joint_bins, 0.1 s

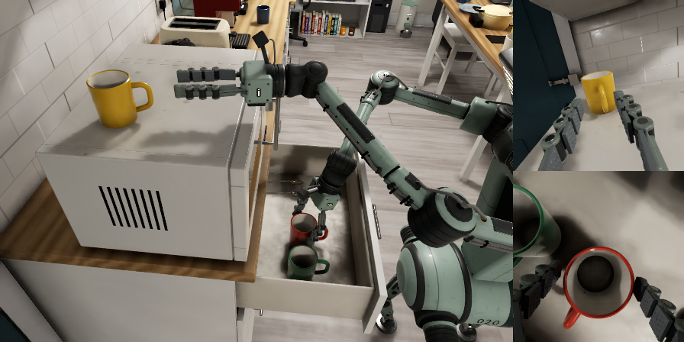R joints 95 25 -101 96 -102 68 52, 613 -8 777, 31 13 -94, 38 -93 0, 98. L joints 107 10 -77 53 -160 59 63, 882 87 1280, 99 17 0, 17 -99 0, 45. Torso joints 281. Camera 684 713 1631, 7 -74 -67, -99 -11 1

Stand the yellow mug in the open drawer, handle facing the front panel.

132 131 130 132 131 132 129 215 130 124 120 117 133 120 130 100 128
